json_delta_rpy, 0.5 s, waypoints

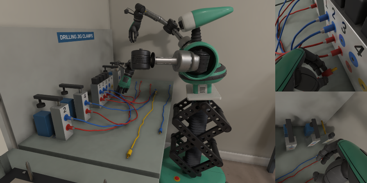R 482 -144 1246, -15 24 -96, 69 -67 -27, 25, tips 15 27 124, 24 67 125, 6 67 125, -10 40 66, -21 39 59. L 532 97 901, 38 -18 -91, 4 -98 22, 9, tips 16 -36 124, 24 -61 126, 6 -58 125, -10 -43 56, -22 -42 51. Base. Camera 146 1087 1310, 23 -91 -35, -97 -24 0

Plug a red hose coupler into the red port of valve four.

{"right": {"position": {"x": -0.4, "y": 0.1, "z": 0.2}, "thumb": {"thumb_x": 0.0, "thumb_y": 0.1, "thumb_z": 0.0}, "index": {"index_x": 0.0, "index_y": -0.1, "index_z": 0.0}, "middle": {"middle_x": 0.1, "middle_y": 0.3, "middle_z": 0.0}, "ring": {"ring_x": 0.0, "ring_y": 0.0, "ring_z": -0.3}, "little": {"little_x": 0.5, "little_y": 0.0, "little_z": -0.7}}, "left": {"position": {"x": 27.7, "y": -8.3, "z": 5.1}, "rotation": {"roll": 0.0, "pitch": -0.1, "yaw": -0.1}, "grip": 0.00, "thumb": {"thumb_x": 1.4, "thumb_y": -24.1, "thumb_z": -10.0}, "index": {"index_x": -2.7, "index_y": 14.7, "index_z": -5.0}, "middle": {"middle_x": -0.5, "middle_y": 10.5, "middle_z": -5.0}, "ring": {"ring_x": -0.1, "ring_y": -0.3, "ring_z": -0.1}, "little": {"little_x": 1.0, "little_y": 1.6, "little_z": 1.6}}, "base": {"forward": 0.0, "left": -0.1, "turn_left": 0.0}}
